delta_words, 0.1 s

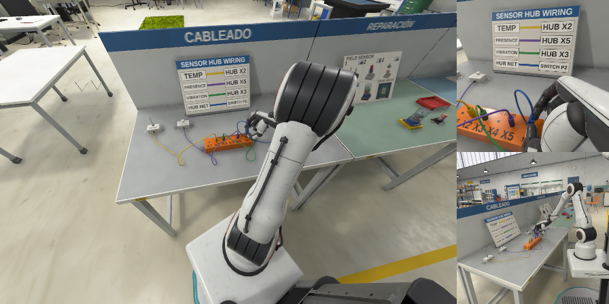R 97 602 618, -60 80 -9, -17 -2 99, 1, tips 25 51 154, 26 81 156, 9 64 89, -14 61 79, -31 60 72. Base. Camera 659, 0 77 64, 100 0 0

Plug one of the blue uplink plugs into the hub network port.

R left 1 down 3 near 1 tipaway 0 close 1t502516493i502485493m500500500r500500500l501500500 B500500500
